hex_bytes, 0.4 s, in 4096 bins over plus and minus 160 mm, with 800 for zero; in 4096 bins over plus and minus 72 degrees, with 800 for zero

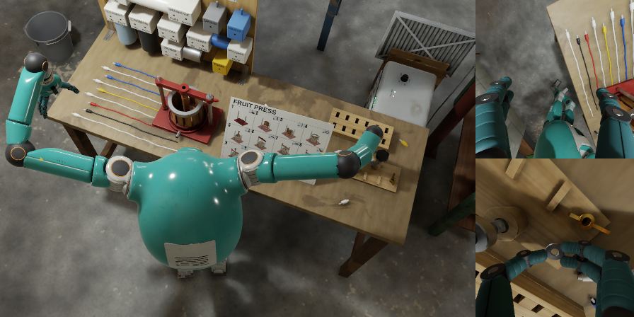R 568 1742 850, 4 100 2, -93 4 -38, 17, tips 0 -19 130, 12 16 130, -12 15 131. L -635 1456 940, 0 100 1, 72 -1 70, 126, tips 0 75 145, 12 -74 147, -12 -74 147. Base. Camera 1771, 2 90 44, 100 -3 0

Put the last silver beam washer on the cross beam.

48D83A6707FC8087E4FAF800800800800800800800800800800800800800800800000800800800800800800800800800800800800
